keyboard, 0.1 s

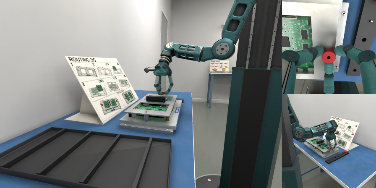R 117 158 808, 0 100 0, 71 0 71, 25, tips 0 -21 153, 18 11 152, -18 11 152. Base. Camera 232, 0 21 98, 100 2 0

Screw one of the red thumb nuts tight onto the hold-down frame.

> x18 thumb 0 6 -1 index -3 -3 -3 middle 3 -2 -3
